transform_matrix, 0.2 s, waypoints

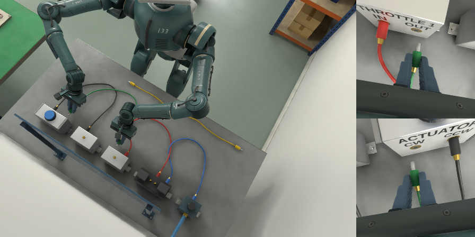R 557 -165 52, 44 -1 -90, 1 -100 1, 14. L 558 119 53, 44 1 -90, 1 -100 -1, 13. Base. Camera 792 442 1392, -34 -11 -94, -53 84 9
right matrix: 0.896 0.007 0.444 0.557 0.012 -1.000 -0.009 -0.165 0.444 0.014 -0.896 0.052; gripper: 0.014
left matrix: 0.900 0.005 0.437 0.558 0.001 -1.000 0.011 0.119 0.437 -0.010 -0.900 0.053; gripper: 0.013
base: 0.000 0.000 0.000

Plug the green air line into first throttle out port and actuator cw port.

right matrix: 0.896 0.004 0.444 0.557 0.010 -1.000 -0.010 -0.165 0.444 0.013 -0.896 0.053; gripper: 0.000
left matrix: 0.900 0.008 0.436 0.557 0.003 -1.000 0.012 0.120 0.436 -0.010 -0.900 0.053; gripper: 0.000
